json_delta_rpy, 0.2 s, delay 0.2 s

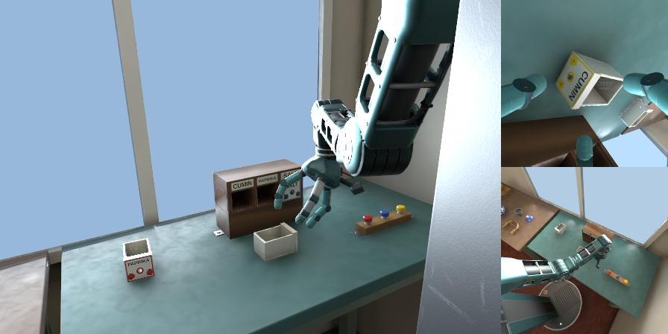R 477 69 79, -24 56 -79, -31 73 61, 84, tips 0 -50 152, 44 25 153, -44 25 153. Base. Camera -251 218 430, 95 -6 -30, -7 -100 -4

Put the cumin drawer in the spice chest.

{"arm": {"position": {"x": 0.0, "y": 0.4, "z": -0.1}, "rotation": {"roll": 0.2, "pitch": 0.1, "yaw": 0.0}}}
